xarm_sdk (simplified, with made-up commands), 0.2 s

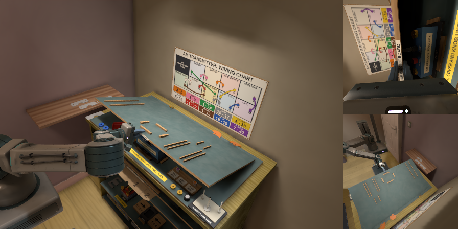R 612 -17 984, 94 2 -33, -33 -1 -95, 11. Base. Camera 81 -739 1700, 59 58 -56, 73 -68 7
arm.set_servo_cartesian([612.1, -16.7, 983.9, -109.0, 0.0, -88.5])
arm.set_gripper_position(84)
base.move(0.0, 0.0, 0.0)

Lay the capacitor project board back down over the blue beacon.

arm.set_servo_cartesian([610.8, -16.5, 980.9, -109.5, 0.0, -88.5])
arm.set_gripper_position(1)
base.move(0.1, 0.0, 0.0)
